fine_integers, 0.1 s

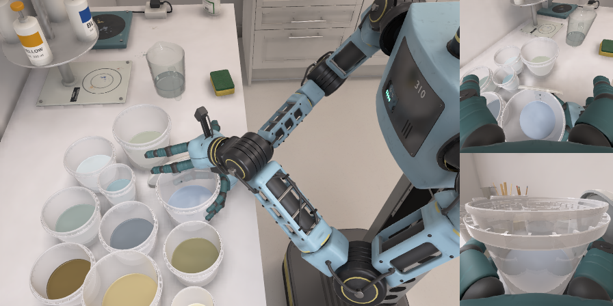R 552 11 74, 79 61 0, 61 -79 0, 112, tips 19 -69 127, 19 71 127, -19 67 129, -19 -66 129. L 559 -25 223, 57 -61 -55, -78 -60 -14, 112, tips 19 87 118, 19 -88 118, -19 -88 118, -19 88 118. Camera 486 521 874, -3 -62 -78, -100 5 0
55152,1075,7416,-18399,-6335,-18465,11170,1912,-6875,12662,1857,7099,12673,-1857,6729,12905,-1857,-6561,12919,55858,-2547,22268,22265,-12057,12891,11170,1858,8736,11795,1857,-8798,11804,-1857,-8764,11796,-1857,8770,11796

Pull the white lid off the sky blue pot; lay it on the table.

54920,1180,6553,-18479,-6376,-18363,10881,1882,-2860,13147,1857,224,12557,-1857,-1002,11916,-1857,932,11927,55855,-4463,21669,24222,-13185,11539,11170,1857,8732,11699,1857,-8756,11819,-1857,-8763,11815,-1857,8758,11818
